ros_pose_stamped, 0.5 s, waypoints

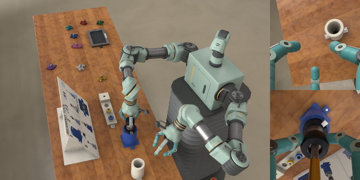R 516 -14 182, 0 0 -100, 99 15 0, 43, tips 0 -30 146, 26 15 146, -25 14 146. L 493 255 249, 60 5 -80, 1 -100 -6, 58, tips 0 37 147, 32 -19 147, -32 -18 147. Base. Camera 1001 939 1510, -33 -62 -71, -90 44 3
right_pose: {position: {x: 0.5157, y: -0.0142, z: 0.1815}, orientation: {x: -0.653, y: -0.758, z: 0.002, w: 0.000}}
right_gripper: {position: 0.0426}
right_thumb: {thumb_x: 0.0000, thumb_y: -0.0295, thumb_z: 0.1459}
right_index: {index_x: 0.0255, index_y: 0.0148, index_z: 0.1461}
right_middle: {middle_x: -0.0251, middle_y: 0.0145, middle_z: 0.1458}
left_pose: {position: {x: 0.4928, y: 0.2548, z: 0.2490}, orientation: {x: -0.949, y: 0.004, z: -0.314, w: 0.028}}
left_gripper: {position: 0.0579}
left_thumb: {thumb_x: 0.0000, thumb_y: 0.0370, thumb_z: 0.1467}
left_index: {index_x: 0.0320, index_y: -0.0186, index_z: 0.1468}
left_middle: {middle_x: -0.0320, middle_y: -0.0183, middle_z: 0.1466}
base: {forward: 0.0000, left: 0.0000, turn_left: 0.000}

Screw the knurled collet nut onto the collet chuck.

right_pose: {position: {x: 0.5156, y: -0.0143, z: 0.1809}, orientation: {x: -0.871, y: -0.492, z: 0.003, w: 0.001}}
right_gripper: {position: 0.0281}
right_thumb: {thumb_x: 0.0000, thumb_y: -0.0043, thumb_z: 0.1347}
right_index: {index_x: -0.0046, index_y: -0.0052, index_z: 0.1281}
right_middle: {middle_x: 0.0039, middle_y: -0.0045, middle_z: 0.1288}
left_pose: {position: {x: 0.4927, y: 0.2549, z: 0.2489}, orientation: {x: -0.949, y: 0.004, z: -0.314, w: 0.027}}
left_gripper: {position: 0.0586}
left_thumb: {thumb_x: 0.0000, thumb_y: 0.0366, thumb_z: 0.1469}
left_index: {index_x: 0.0326, index_y: -0.0184, index_z: 0.1467}
left_middle: {middle_x: -0.0318, middle_y: -0.0189, middle_z: 0.1464}
base: {forward: -0.0002, left: 0.0003, turn_left: 0.001}
